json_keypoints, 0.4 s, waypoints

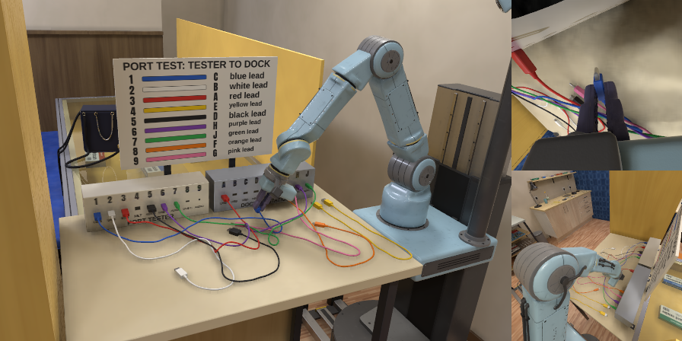R 571 -37 42, 44 -13 -89, -88 13 -45, 9. Base. Camera 1057 973 599, -39 -84 -38, -91 41 5
{"arm": {"points": [518.1, -20.9, 148.7, 583.3, -38.5, 48.5, 557.9, -34.6, 35.4]}, "base": [0.0, 0.0, 0.000]}

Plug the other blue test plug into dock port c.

{"arm": {"points": [518.2, -25.6, 127.1, 602.9, -37.2, 42.3, 587.6, -37.2, 29.4]}}
